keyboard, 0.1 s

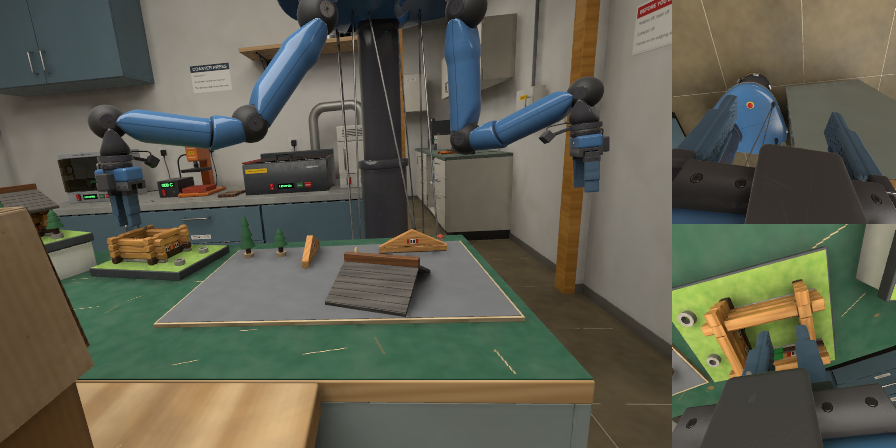R -501 153 819, -1 100 -1, -94 0 33, 26. L 622 161 901, 6 100 -6, -36 -4 -93, 94. Base. Camera 271, -2 23 97, 100 7 0

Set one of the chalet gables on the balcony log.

R> d22 r3 s11 e2 z6
